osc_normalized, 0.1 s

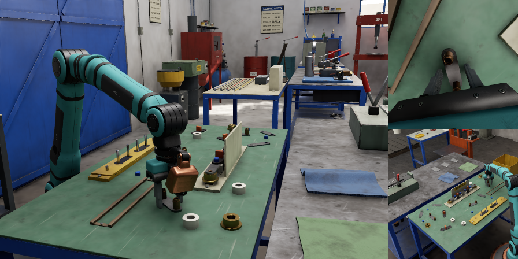R 742 -311 12, 0 0 -100, 57 82 0, 51. Base. Camera 1164 -1110 429, -38 89 -24, 92 39 -2

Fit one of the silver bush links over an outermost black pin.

[-0.003, -0.003, 0.000, 0.000, 0.000, 0.000, 0.59, 0.000, 0.000, 0.000]
